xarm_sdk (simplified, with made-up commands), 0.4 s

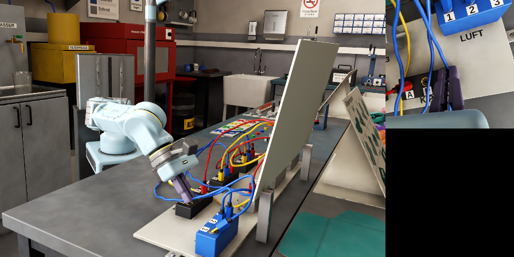R 866 -38 59, 55 34 -76, 52 -85 0, 3. Camera 1506 -349 393, -87 43 -24, 43 90 4
arm.set_servo_cartesian([866.1, -38.0, 59.4, -179.8, -40.6, 31.4])
arm.set_gripper_position(40)

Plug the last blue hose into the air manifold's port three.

arm.set_servo_cartesian([866.4, -38.4, 92.7, -179.8, -40.6, 31.4])
arm.set_gripper_position(6)
